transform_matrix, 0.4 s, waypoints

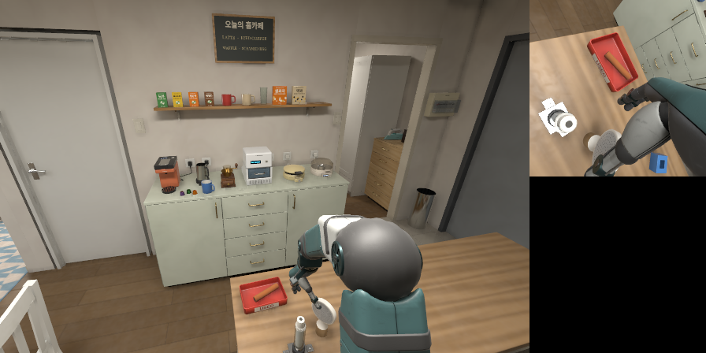R 529 -107 200, -32 -26 -91, 89 24 -38, 96, tips 15 -12 123, 21 105 124, 4 106 126. Base. Camera 30 151 856, 90 -21 -39, -23 -97 0
matrix: -0.320 0.892 -0.319 0.529 0.935 0.243 -0.259 -0.107 -0.154 -0.382 -0.911 0.200; gripper: 0.096; thumb: 0.015 -0.012 0.123; index: 0.021 0.105 0.124; middle: 0.004 0.106 0.126
base: 0.000 0.000 0.000

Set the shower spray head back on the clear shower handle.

matrix: -0.673 0.613 -0.414 0.556 0.739 0.534 -0.410 -0.132 -0.030 -0.582 -0.813 0.189; index: 0.021 0.105 0.125; middle: 0.004 0.107 0.126
